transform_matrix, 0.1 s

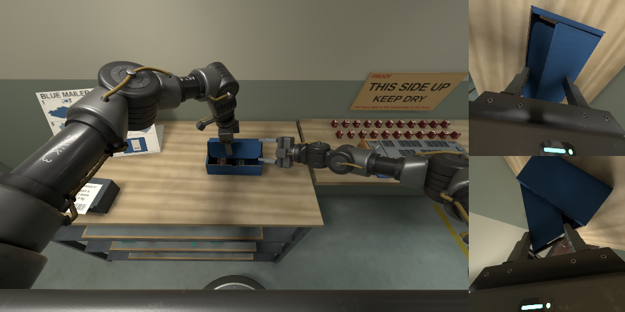R 615 -109 125, 43 82 -38, -67 0 -75, 65. L 629 19 141, 4 -10 -99, 100 1 4, 67. Base. Head 0 52. Camera 124 -1 712, 62 0 -79, 0 -100 0
right matrix: 0.608 -0.667 0.431 0.615 -0.576 0.004 0.818 -0.109 -0.547 -0.745 -0.381 0.125; gripper: 0.065
left matrix: -0.008 0.999 0.044 0.629 0.995 0.012 -0.100 0.019 -0.100 0.043 -0.994 0.141; gripper: 0.067
base: 0.000 0.000 0.000
head: 0.001 0.907

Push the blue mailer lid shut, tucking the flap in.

right matrix: 0.608 -0.671 0.423 0.616 -0.570 0.002 0.822 -0.108 -0.553 -0.741 -0.381 0.127; gripper: 0.062
left matrix: -0.005 0.999 0.040 0.630 0.995 0.009 -0.101 0.020 -0.102 0.039 -0.994 0.135
